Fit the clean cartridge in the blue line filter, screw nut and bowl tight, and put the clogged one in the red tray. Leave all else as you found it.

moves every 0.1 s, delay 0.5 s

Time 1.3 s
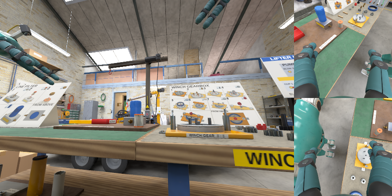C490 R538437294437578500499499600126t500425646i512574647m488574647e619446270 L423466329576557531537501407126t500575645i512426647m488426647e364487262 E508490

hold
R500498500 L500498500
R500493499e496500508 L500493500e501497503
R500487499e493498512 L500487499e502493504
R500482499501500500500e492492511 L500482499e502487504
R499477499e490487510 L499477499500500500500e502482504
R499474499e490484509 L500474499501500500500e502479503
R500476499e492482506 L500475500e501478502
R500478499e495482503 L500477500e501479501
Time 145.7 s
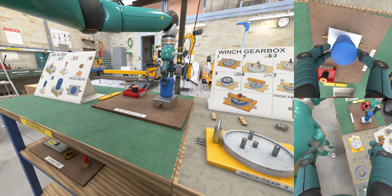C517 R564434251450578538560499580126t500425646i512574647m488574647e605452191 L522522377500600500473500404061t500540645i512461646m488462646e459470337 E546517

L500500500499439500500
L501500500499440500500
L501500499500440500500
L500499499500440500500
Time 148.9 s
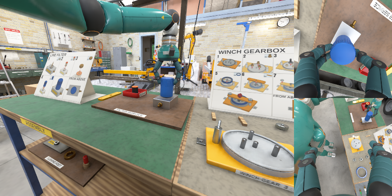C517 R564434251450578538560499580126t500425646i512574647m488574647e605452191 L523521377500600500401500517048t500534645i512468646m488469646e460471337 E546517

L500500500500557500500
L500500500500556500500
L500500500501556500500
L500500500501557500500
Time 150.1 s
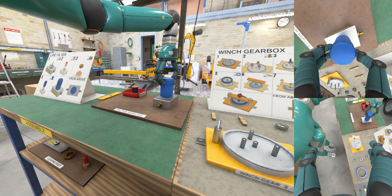C517 R564434251450578538560499580126t500425646i512574647m488574647e605452191 L523522376500600499589501545048t500534645i512468646m488468646e460470337 E546517

L501500501500556499500
L501500501500557499500
L501500501500557499500
L501500501500556499500
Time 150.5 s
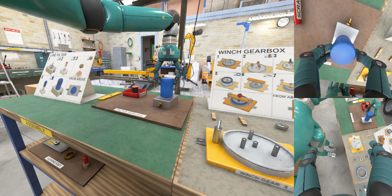C517 R564434251450578538560499580126t500425646i512574647m488574647e605452191 L523522376499600500593501464048t500534645i512468646m488468646e460470337 E546517

L501500501500556500500
L501500500500557500500
L501500500500557499500
L501500500500553499500t500474492i500520495m500519495
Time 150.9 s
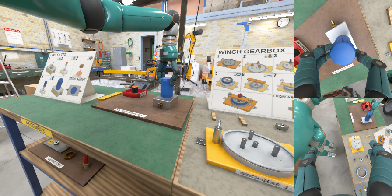C517 R564434251450578538560499580126t500425646i512574647m488574647e605452191 L523522376500600500536500407048t500534645i512468646m488468646e460469337 E546517

L501500500500533500500t500491498i500507499m500507499
Lt500501500i500499500m500499500
L501500500500502500500t500502500i500498500m500498500
L501500499500497500500t500502500i500497500m500497500
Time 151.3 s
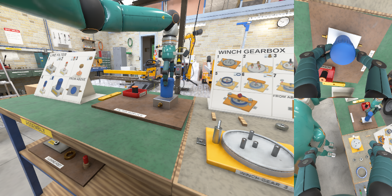C517 R564434251450578538560499580126t500425646i512574647m488574647e605452191 L523522377500600500455500410048t500534645i512468646m488468646e460469337 E546517

L500500499500475500500t500503500i500496500m500496500
L500500500499453500500t500504500i500495500m500494500
L500500501499442500500
L500500500500440500500
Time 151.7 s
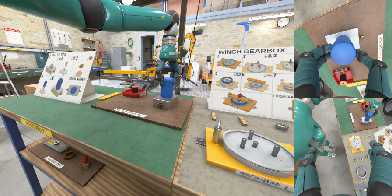C517 R564434251450578538560499580126t500425646i512574647m488574647e605452191 L523522377500600500424500435052t500536645i512467646m488467646e459469337 E546517

L500500500500440500500
L499500500500439500500
L500500500499439500500
L500500500499439500500
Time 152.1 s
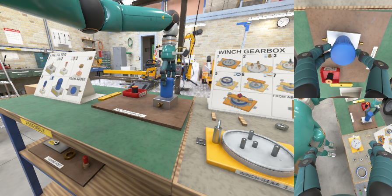C517 R564434251450578538560499580126t500425646i512574647m488574647e605452191 L523522377500600500451500413058t500539645i512463646m488464646e459469337 E546517

L500500500500440500500
L500500500500440500500
L500500500500440500500
L500500500499439500500
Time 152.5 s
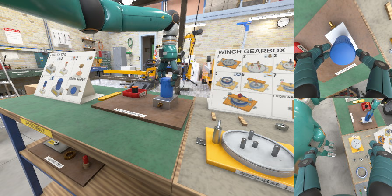C517 R564434251450578538560499580126t500425646i512574647m488574647e605452191 L523522376500600500547500412063t500541645i512461646m488461646e459469337 E546517

L500500500499439500500
L500500500500440500500
L500500500500440500500
L500500500499439500500
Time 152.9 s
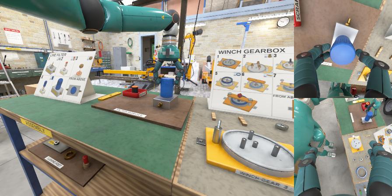C517 R564434251450578538560499580126t500425646i512574647m488574647e605452191 L523522377500600500598500481063t500541645i512461646m488461646e459470337 E546517

L500500500499439500500
L500500500499440500500
L500500500500440500500
L500500500500439501500
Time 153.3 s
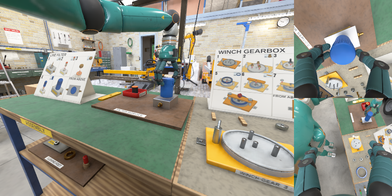C517 R564434251450578538560499580126t500425646i512574647m488574647e605452191 L523522376500600500583500556063t500541645i512461646m488461646e459470337 E546517

L500500500499440500500
L500499500499440500500
L500500500500439500500
L500500500500439500500
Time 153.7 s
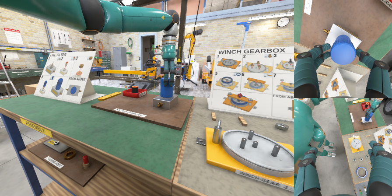C517 R564434251450578538560499580126t500425646i512574647m488574647e605452191 L523522377500600500497500600063t500541645i512461646m488461646e459470337 E546517

L500500500499440500500
L500499500499444500500t500496500i500504500m500504500
L500500500500464500500t500488500i500511500m500511500
Lt500491500i500506500m500506500
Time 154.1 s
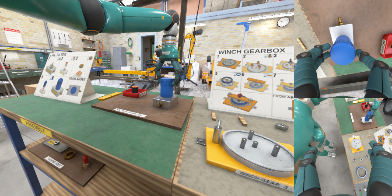C517 R564434251450578538560499580126t500425646i512574647m488574647e605452191 L523522377500600500420500561063t500541645i512461646m488461646e459470337 E546517

L500500500500498500500t500481496i500514498m500514498
Lt500470490i500522494m500522494
Lt500467488i500525493m500525493
Lt500465487i500528492m500527492
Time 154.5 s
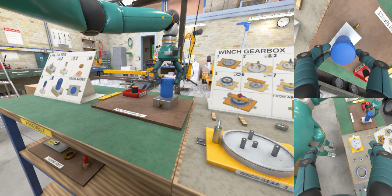C517 R564434251450578538560499580126t500425646i512574647m488574647e605452191 L523521377500600500402500482060t500539645i512463646m488462646e460471337 E546517

L501500500500504500500
L501500500500525500500
L501500500500547500500i500527492
L501500500501558500500
L501500500501561500500
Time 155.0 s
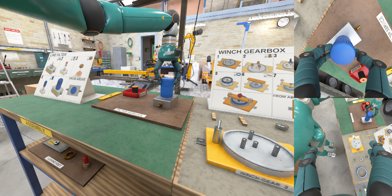C517 R564434251450578538560499580126t500425646i512574647m488574647e605452191 L523522377500600500403500477049t500534645i512468646m488467646e460471337 E546517

L501500500500561500500
L501500500500561500500
L500500499500561500500
L500500499501560500500
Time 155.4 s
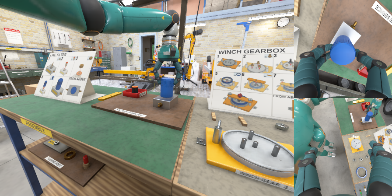C517 R564434251450578538560499580126t500425646i512574647m488574647e605452191 L523522377500600500401500512049t500534645i512468646m488468646e460471337 E546517

L500500500501560500500
L500500500500561500500
L500500500500561500500
L500500499501561500500
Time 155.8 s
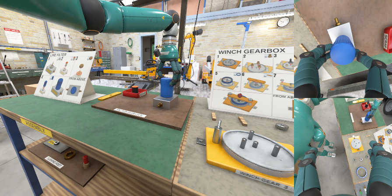C517 R564434251450578538560499580126t500425646i512574647m488574647e605452191 L523522377500600500447500585049t500534645i512468646m488468646e460470337 E546517

L500500499501561500500
L500500500500560500500
L500500500500560500500
L500500500501561499500
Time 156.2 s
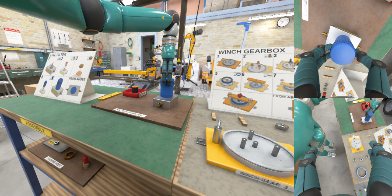C517 R564434251450578538560499580126t500425646i512574647m488574647e605452191 L523522377500600500533500594049t500534645i512468646m488468646e460470337 E546517

L500500500501561499500
L500500500500561500500
L500500500500561500500
L500500500500560499500
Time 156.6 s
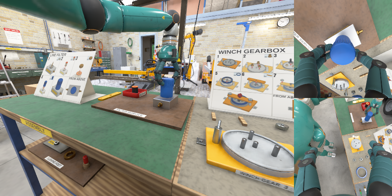C517 R564434251450578538560499580126t500425646i512574647m488574647e605452191 L523522376499600500594501534049t500534645i512468646m488468646e460470337 E546517

L500500500500560499500
L500500500500561500500
L500500500500561500500
L500500500500560500500
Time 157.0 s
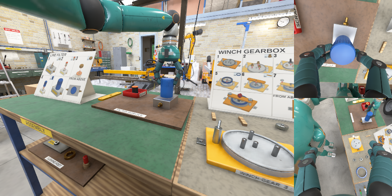C517 R564434251450578538560499580126t500425646i512574647m488574647e605452191 L523522376499600500585501447049t500534645i512468646m488468646e460469337 E546517

L500500500500560500500
L501500500500557500500t500473492i500521495m500520495
L501500500500536500500t500491498i500507499m500507499
L501500500500513500500t500501500i500499500m500499500
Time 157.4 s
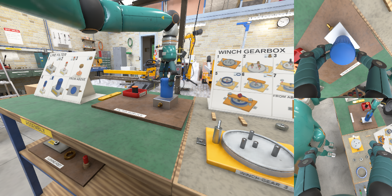C517 R564434251450578538560499580126t500425646i512574647m488574647e605452191 L523522376500600500523500403049t500534645i512468646m488468646e459469337 E546517

Lt500502500i500498500m500498500
L500500500500497500500t500503500i500497500m500497500
L500500500500478500500t500503500i500496500m500496500
L500500500499457500500t500504500i500495500m500495500
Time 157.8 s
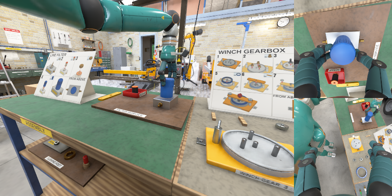C517 R564434251450578538560499580126t500425646i512574647m488574647e605452191 L523522376500600500432500427049t500534645i512468646m488468646e459469337 E546517

L500500500499447500500t500503500
L500500500500445500500
L500500500500445500500
L499500500500445500500
